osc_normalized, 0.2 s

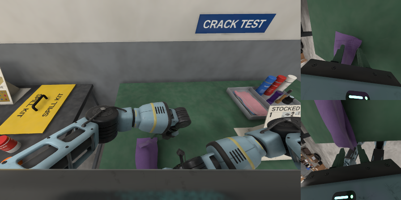R 182 -46 47, 0 48 -88, 2 -88 -48, 38. L 378 -32 58, 0 48 -88, 2 -88 -48, 39. Base. Head 0 46. Camera 93 0 643, 70 0 -72, 0 -100 0

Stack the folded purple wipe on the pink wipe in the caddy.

[0.032, -0.089, 0.099, -0.054, -0.001, 0.000, 0.22, 0.003, 0.073, 0.070, -0.144, -0.001, 0.002, 0.30, 0.000, 0.000, 0.000, 0.000, 0.000]
